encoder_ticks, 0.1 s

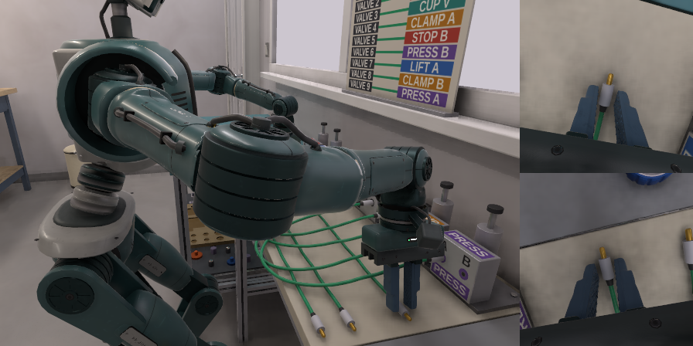R joints 80 67 -92 100 -106 86 -55, 445 -403 821, 0 -21 -98, -100 0 0, 20. L joints 85 51 -99 106 77 -88 148, 441 268 821, 1 21 -98, 100 1 1, 20. Torso joints 333. Base. Camera 140 -765 1184, 20 92 -34, 98 -22 0
2955,2806,999,3183,840,3028,1421,20,3018,2628,918,3256,2919,1046,3727,20,333,0,0,2048

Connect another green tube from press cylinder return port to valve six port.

2946,2804,996,3179,835,3018,1423,20,3008,2626,915,3253,2910,1055,3727,20,333,0,0,2048
